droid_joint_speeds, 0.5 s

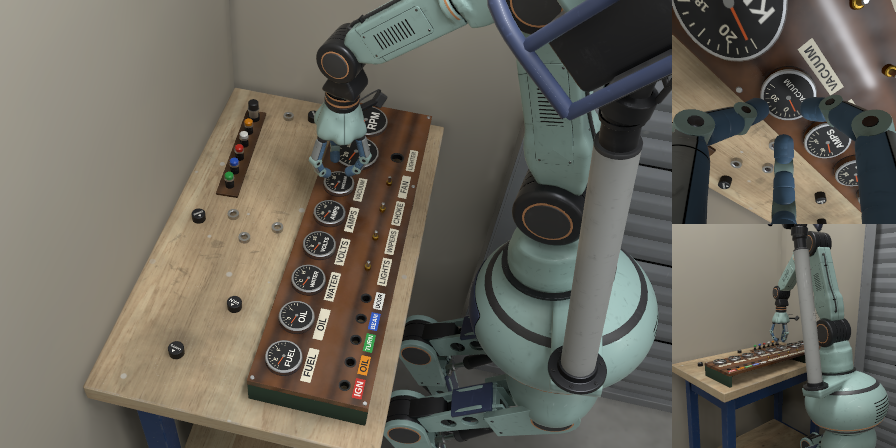R joints 13 1 123 3 46 -126, 339 -79 112, 0 0 -100, -36 93 0, 31, tips 0 -23 147, 21 12 146, -20 12 146. Torso joints 172. Camera 172 896 1084, 11 -65 -75, -97 -22 5

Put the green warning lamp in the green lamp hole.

[-0.09, 0.35, -0.59, -0.03, 0.26, 0.97, 0.78, 0.000, 0.000, 0.000, 0.000, 0.000, 0.000, 0.000, 0.000, 0.000, 0.000]
